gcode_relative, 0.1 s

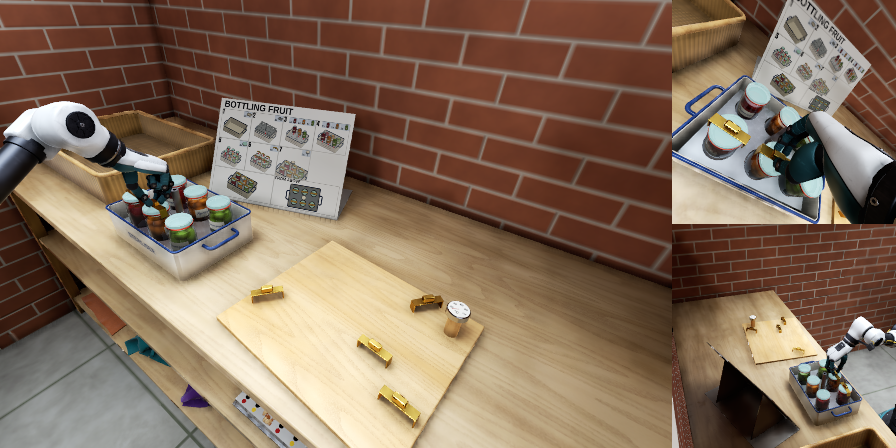R 632 -259 136, 0 0 -100, 94 -35 0, 7, tips 15 34 124, 23 55 125, 6 56 125, -10 43 56, -22 41 51. Base. Camera 113 -812 525, 80 20 -56, 26 -96 4

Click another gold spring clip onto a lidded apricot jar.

G91 G1 X-1.1 Y0.5 Z-4.0 A0.0 B0.0 C0.0 S0.5
M100 (thumb) 0.0 1.0 0.0
